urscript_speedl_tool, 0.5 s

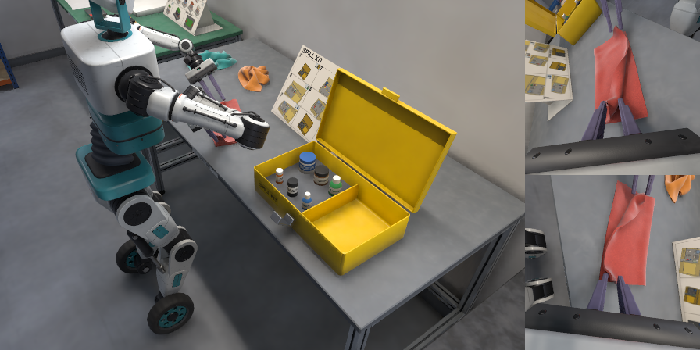R -171 951 1331, 25 89 39, 90 -37 25, 22. L -193 951 1596, 52 69 -50, -85 47 -23, 28. Base. Camera 994, -1 65 76, 100 1 0

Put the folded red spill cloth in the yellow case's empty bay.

speedl(in_tool([0.031, 0.012, -0.071, 0.32, -0.04, 0.20]), a=5) # right
rq_move(201) # right
speedl(in_tool([0.049, 0.073, -0.124, -0.13, -0.09, -0.24]), a=5) # left
rq_move(200) # left
set_base([0.000, 0.000, 0.000])
